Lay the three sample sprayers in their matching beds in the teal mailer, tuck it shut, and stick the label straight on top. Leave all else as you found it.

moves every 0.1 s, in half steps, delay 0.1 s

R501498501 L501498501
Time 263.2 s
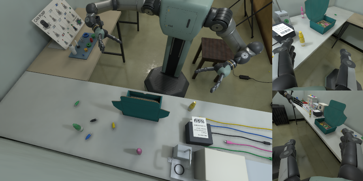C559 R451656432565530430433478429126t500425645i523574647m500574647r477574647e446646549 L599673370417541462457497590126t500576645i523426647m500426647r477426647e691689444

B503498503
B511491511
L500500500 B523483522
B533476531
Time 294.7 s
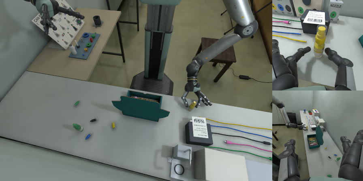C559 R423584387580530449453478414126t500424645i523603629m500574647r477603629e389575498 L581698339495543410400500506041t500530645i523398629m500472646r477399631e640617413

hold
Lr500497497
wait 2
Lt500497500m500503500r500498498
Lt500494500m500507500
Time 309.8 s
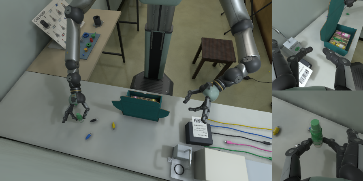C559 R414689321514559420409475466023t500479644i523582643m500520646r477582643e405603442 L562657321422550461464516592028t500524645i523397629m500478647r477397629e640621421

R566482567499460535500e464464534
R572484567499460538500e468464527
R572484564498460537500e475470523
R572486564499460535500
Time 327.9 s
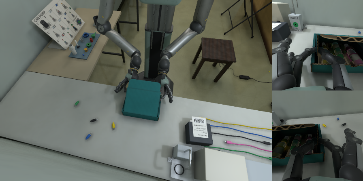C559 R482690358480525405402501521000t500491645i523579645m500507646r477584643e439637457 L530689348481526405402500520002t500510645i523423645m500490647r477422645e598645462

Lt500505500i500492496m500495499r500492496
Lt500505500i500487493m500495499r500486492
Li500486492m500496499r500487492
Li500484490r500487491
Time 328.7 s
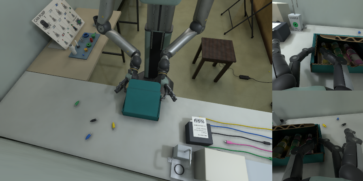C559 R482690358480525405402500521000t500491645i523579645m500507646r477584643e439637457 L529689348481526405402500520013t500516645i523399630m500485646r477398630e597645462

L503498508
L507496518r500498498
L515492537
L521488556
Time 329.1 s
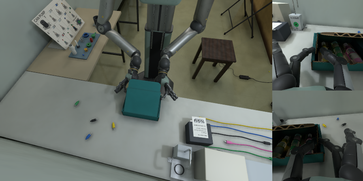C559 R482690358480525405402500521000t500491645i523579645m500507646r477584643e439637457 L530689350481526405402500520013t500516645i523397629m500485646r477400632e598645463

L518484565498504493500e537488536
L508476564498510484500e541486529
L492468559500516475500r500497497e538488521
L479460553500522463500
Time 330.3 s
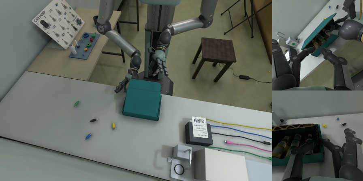C559 R482690359480525405402500521000t500491644i523579645m500507646r477584643e439638457 L519666379465550421454564561013t500516645i523397629m500485646r477399631e611642471

L488468475501538456500e488512441
L492472465501540459500e489512431
L497476455502540460500e496508418
L499478446504540462500e499502415
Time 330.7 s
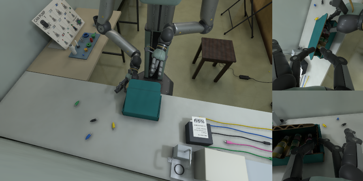C559 R482690359480525405402501521000t500491644i523579645m500507646r477584643e439638457 L517660373461561431491572569013t500516645i523397629m500485646r477399631e609644460

L498478442504540462500e481502442
L498480442504540462500
L492488456504534467500
L483500475504526476500
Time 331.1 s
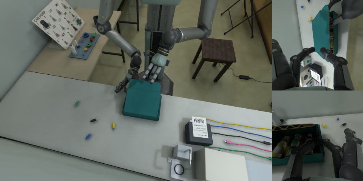C559 R482690358480525405402500521000t500491644i523579645m500507646r477584643e439637457 L516656360463574444532567568013t500516645i523397629m500485646r477399631e603645448

L469510492503516486500
L462520505501506493500
L469522509
L479516510
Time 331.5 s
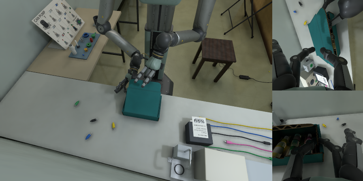C559 R482690358480525405402500521000t500491644i523579645m500507646r477584643e439637457 L509660359465579449545561565013t500516645i523397629m500485646r477399631e596645440

L489506509
L496500504
hold
hold
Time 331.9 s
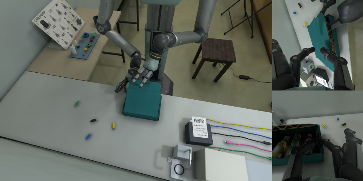C559 R482690358480525405402500521000t500491644i523579645m500507646r477584643e439638457 L507661360465579449545562565013t500516645i523397629m500485646r477399631e596645439

Rt500508496m500488495 Lt500499500r500498498
Rt500503498m500495498r500502499 L503500503t500495500m500504500
Rt500499500m500500501r500501500 L504504501
Rm500501500 L507506501t500495500m500504500
Rt500499500 L507504501t500495500m500504500
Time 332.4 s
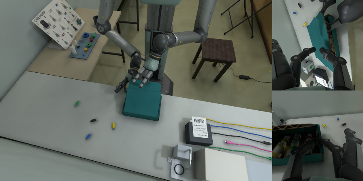C559 R482690359480525405402500521000t500490645i523579645m500508646r477584643e439638457 L507662360465579449545561565008t500513645i523397629m500488646r477400632e596645440

R501498501t500499500m500500499r500499500 L507504501t500495500m500504500
R502498507t500497500i500504498m500502499r500503498 L506506503t500495500m500504500
R502496516t500495500i500509495m500505499r500507496e499504518 L506506503m500505500
R503494537t500495500i500513492m500505499r500512492e499510544 L506506503t500498499m500503499
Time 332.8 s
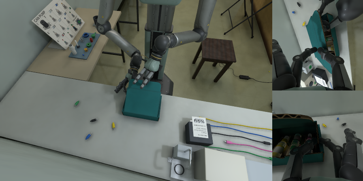C559 R482690359480525405402501521004t500489645i523580645m500511647r477584643e439638458 L509663360465579449545562565000t500508645i523397629m500492647r477400632e596645442

R502490555i500516489r500511492e495510562 L504504504t500494497i500502502m500509496r500499499
R494486552501496501500i500513491m500501500r500508494e480500561 L503504506t500496498i500504504m500506497r500501501
R482482536503490503500i500510492m500500501r500508493e461486549 L500506506i500505504r500502502
R462480510503480506500i500506495r500506495 L500510506499500501500t500497499i500504504r500502501
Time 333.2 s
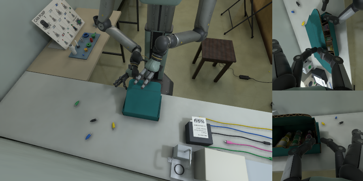C559 R481688369482527405402500519012t500485645i523598633m500515646r477597634e435638471 L509665360465579449545562565000t500506645i523400631m500493647r477402633e597645443

R443478487504472507500 L502512510i500503503r500502501
R429476464507466507500 L503522514496500501500i500503502m500505498r500501501
R426474450511462508500i500501499r500501499 L504530518494500503500i500502501r500505503
R436474443514462508500 L505534521493502504500t500498499i500501501r500505503
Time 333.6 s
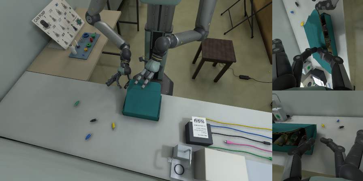C559 R468683365501531405400494497013t500484645i523602630m500515647r477602630e412622470 L509669362464577448544563564000t500506645i523405635m500493647r477403634e602645445

R455478440518462507500 L506534520494500506500i500503502r500502502
R477486435524464507500e450426451 L507536518494500506500r500502501
R498492431527468507500e474446438 L507536515494500503500i500501501
R519494421533470507500e496464421 L506538514494500503500i500502501m500504498r500498498
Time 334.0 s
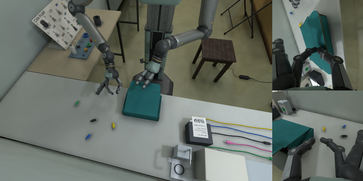C559 R461681353522542412404492472013t500484645i523602629m500515647r477603629e402609464 L510675365462574445542567561000t500506645i523407637m500492647r477406636e605645448

R540500419537472505500e517476402 L503538511494500506500i500501501
R551502419538474507500e537482385 L504538510496500504500t500499499i500500499
R558504417540472508500e556482368 L504538510496500504500i500501500
R557506421538474507500e576478362 L503534506494500503500i500500499r500495496
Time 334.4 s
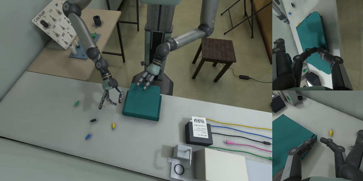C559 R470681333538566435414499449013t500484645i523602629m500515647r477603629e408602436 L510685368460571442540571558000t500506644i523408638m500492647r477409639e609644452

R556506426537476508500 L503530506496500501500t500499499i500501501
R552508436533480507500 L501522504497500503500
R549512447526482505500 L501516504t500499499m500506497r500495496
R542522463520488505500 L503510503t500497498i500502501m500513494r500496497
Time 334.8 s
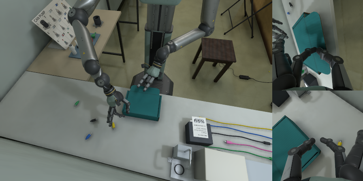C559 R480683319543580458423509437013t500484645i523602629m500515647r477603629e425598415 L511690368459568440539573556000t500504643i523408638m500491647r477409638e609643453

R541532473514492503500 L501508501t500495497i500504503m500516492r500498499
R537540485507496501500 Lt500496498i500506504r500501500
R531540497 Lt500497498i500507504m500515493r500502501
R523536508 Lt500503501i500507504m500507497r500506504
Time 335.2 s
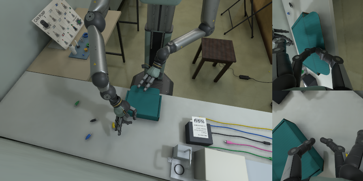C559 R490690312545584471428515432013t500484645i523602629m500515647r477603629e449595401 L511691368458568440539574556000t500502641i523412640m500491646r477408638e609643454

R513528515 Lt500511503i500487491m500496501r500492494
R504518516 Lt500508503i500481486m500499501r500487490
R500510514 Lt500508503
R502504510 Lt500508504
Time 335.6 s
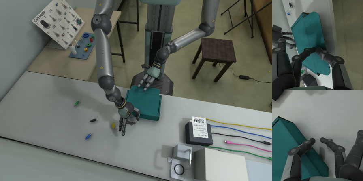C559 R493697315544585470428514433012t500485645i523602629m500515647r477603629e453599402 L511691368458568440539574556000t500504640i523403634m500488647r477402633e609643453

Lm500502500
R502500507t500498501 Lm500502500
Rt500497501 Lt500512504m500503500
Lt500511504m500500499
Rt500496501 L501506501t500507502i500502502m500507496r500501501
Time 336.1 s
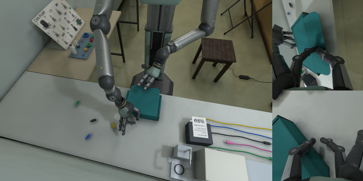C559 R493697315544585470427515433011t500486644i523602629m500515647r477603629e452599403 L511691368458568440539574556000t500505640i523398629m500490647r477398629e609643453

L506508506t500502501i500504504m500512493r500505504
L509512511t500501501i500506505m500514493r500508506
R500500503t500496501 L512516517500502500500t500502501i500506505r500507505
R501498501t500497501 L513522521t500507503i500506505m500504498r500506505
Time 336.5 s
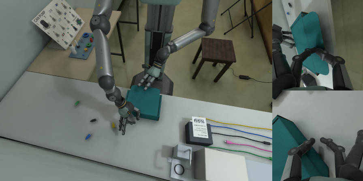C559 R493697315544585471428515433013t500484645i523602629m500515647r477603629e453599402 L512692370458567440539574555000t500503639i523403634m500492645r477405635e611643455

R501498501 L513526524501502499500t500511504i500506505m500501500r500507504
R501498501 L512528520t500508504i500507505m500503499r500507504
L507532513t500505503i500503502m500507497r500502501
L503528506t500500502m500511496r500503502
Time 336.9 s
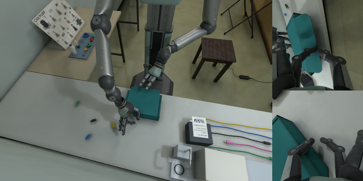C559 R493697315544585471428515433015t500482645i523602629m500515647r477603629e453599402 L514697374457568440539574555001t500509641i523410639m500490646r477412639e613642457

L501520501t500497500i500501501m500512496r500503502
Rt500501500 L498506493t500495499i500503502m500509497r500505503
L497494486t500494498m500509496r500505503
L497486480t500493497i500501501m500510495r500505503
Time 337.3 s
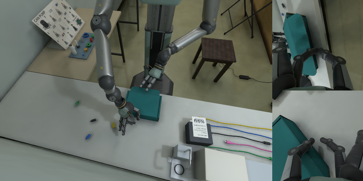C559 R493697315544585470428514433014t500483645i523602629m500515647r477603629e453599402 L514700374457568440540573555000t500510643i523411640m500497644r477415641e612643457

L497478477i500502501r500505502
L495472476t500498500i500505503m500501500r500507503
Rt500496501 L495470476t500500501i500501500m500496501r500502501
L495470473r500495498
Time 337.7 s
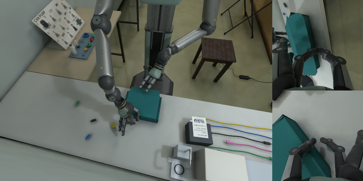C559 R493696314544584470427514433009t500488644i523602629m500515647r477603629e454599402 L513697371457568441540573555000t500511644i523414642m500499644r477421645e612643455

Rt500493502 L494468469499500501500t500499499i500497498r500492496
Rt500492502 L494466466497500503500t500499499i500498498r500492495
Rt500491502 L492466465494498503500i500498498m500496502r500494496
Rt500491502 L492470465493498504500i500498498r500495497
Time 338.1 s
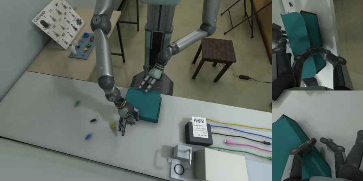C559 R493696314544585470427515433010t500487644i523602629m500515647r477603629e454599402 L512690365456567440539574554000t500512644i523413640m500497643r477414641e611643453

Rt500491502 L492474465490500507500i500497499
L492480462487500510500i500498499m500497501
L492486459486500511500
Rt500493501 L492490462487500510500t500496499m500502499r500499500
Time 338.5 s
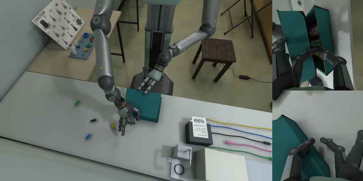C559 R493696314544585470427515433013t500484645i523602629m500515647r477603629e453599402 L511686358453559435535580548000t500512644i523409638m500497644r477410638e610643450

L495492470490500507500t500492497i500503502m500508496r500503502
Rt500495501 L497494480493500504500t500491497i500507504m500509496r500506503
Lt500497499i500507504m500501500r500507504
Rt500497501 L500496494t500501500i500507504m500496502r500506503
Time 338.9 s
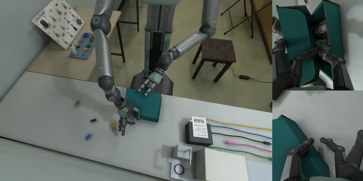C559 R493696314544585470427515433016t500481645i523602629m500515647r477603629e453599402 L510685353450553431531585543000t500511644i523412640m500498644r477413640e610643448

Li500503502r500502501
Rt500498501 Li500499500m500496501r500499499
Li500498499r500497498
Rt500498501 L501496504t500501500i500498499m500494502r500495498
Rt500498501 L503494514503500497500t500508501i500496497m500487503r500492495
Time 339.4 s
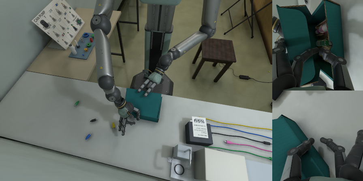C559 R493696314544585470427515433015t500482645i523602629m500515647r477603629e453599402 L510685353450553431531585543000t500512644i523411639m500496644r477413640e610643448

Rt500499501 L506494531507500496500t500514501i500495497m500479503r500489492
L511492552510500493500t500514501i500490492m500479503r500491493
L514492566511500491500i500490491m500481501r500491493e517498525
Rt500499501 L514490569511500491500i500495495m500487500r500495496e517496525
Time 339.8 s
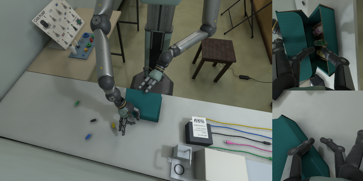C559 R493696314545585471428515433014t500483645i523602629m500515647r477603629e453599402 L512684361452558434534581547028t500524645i523403634m500479647r477401632e613643453

L511484561514500491500i500497498m500492500
L505472544514500489500i500495496m500501500
Rt500500499 L496452518515500487500i500496496m500504500
L486432492518498487500t500499500i500497497m500505500
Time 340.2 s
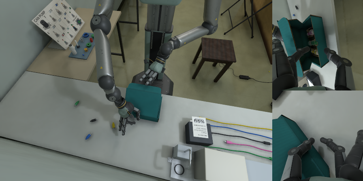C559 R493697315544585471428515433014t500483646i523602629m500515647r477603629e453599402 L514680373457568441540573555039t500528645i523399631m500471647r477397629e612643455

L480424469520498486500i500498498
Rt500500499 L478428459520500486500i500497498
Rt500500501 L480442455515502487500
Rt500500501 L485458452514500489500i500497497
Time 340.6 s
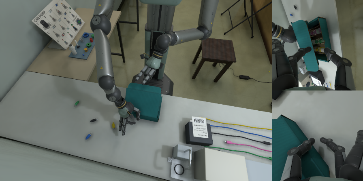C559 R493697315544585471428515433014t500483645i523602629m500515647r477603629e453599402 L510666367464579450546562564035t500527645i523400632m500474647r477397629e601645445

L488472458513500490500
L493484470508500494500i500499499
L497492483
hold
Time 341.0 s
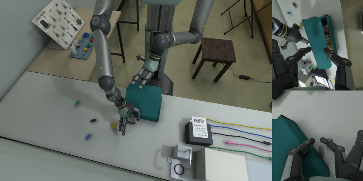C559 R493697315545585471428515433013t500484645i523602629m500515647r477603629e453599402 L508660358469585458550552569034t500527645i523397629m500475647r477397629e587645438

L501498501500500500500
hold
Rt500500499
L500504500
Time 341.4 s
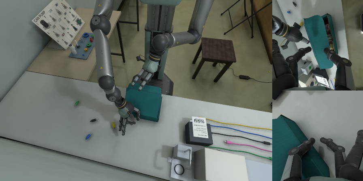C559 R493697315544585471427515433013t500484645i523602629m500515647r477603629e453599402 L507660357470586458550552569034t500527645i523397629m500475647r477397629e586645438

L500508497501500499500
L500516494503502497500
L498526487503502497500
L497532486
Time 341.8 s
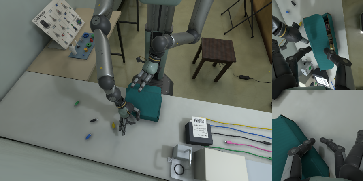C559 R493697315544585471427515433013t500484644i523602629m500515647r477603629e453599402 L507662356470586459551550570034t500527645i523397629m500475647r477397629e584645438

L498534484
Rt500499501 L497532483499500501500
L495528479496500504500
L497526480492500506500
